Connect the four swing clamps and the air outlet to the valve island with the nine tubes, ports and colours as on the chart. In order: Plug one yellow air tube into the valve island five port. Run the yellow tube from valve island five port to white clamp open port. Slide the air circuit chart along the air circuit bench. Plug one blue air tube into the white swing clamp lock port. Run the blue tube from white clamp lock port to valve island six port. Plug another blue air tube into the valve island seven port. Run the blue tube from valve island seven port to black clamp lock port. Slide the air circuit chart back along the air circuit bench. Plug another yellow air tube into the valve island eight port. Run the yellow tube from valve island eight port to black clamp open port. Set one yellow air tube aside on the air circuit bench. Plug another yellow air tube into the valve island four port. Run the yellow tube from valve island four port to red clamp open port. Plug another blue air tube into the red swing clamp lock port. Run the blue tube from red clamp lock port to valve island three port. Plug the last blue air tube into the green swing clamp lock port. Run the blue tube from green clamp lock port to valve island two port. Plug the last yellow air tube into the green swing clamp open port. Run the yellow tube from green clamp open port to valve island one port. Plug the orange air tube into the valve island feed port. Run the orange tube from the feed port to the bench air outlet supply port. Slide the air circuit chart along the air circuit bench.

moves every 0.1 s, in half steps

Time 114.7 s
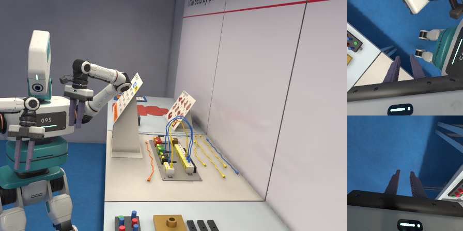C514 R361648538503593463600500509032e300585517 L400611582494599490412500548032e439567651

B432500500
B435500500
B438500500
B443500501
B448500501
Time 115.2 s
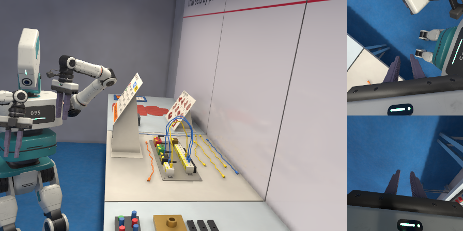C514 R338648564503593462600500509032e276585543 L376611607494599490412500548032e416567677

B455500500
B462500500
B469500500
B477500500
B486500500
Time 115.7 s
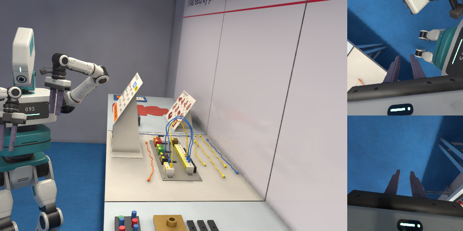C514 R324648579503593462600500509032e263585557 L362611623495599490412500548032e402567691

hold
B500500506
B501500516
B500500529
R501500502500498500500 L501500502 B499500540
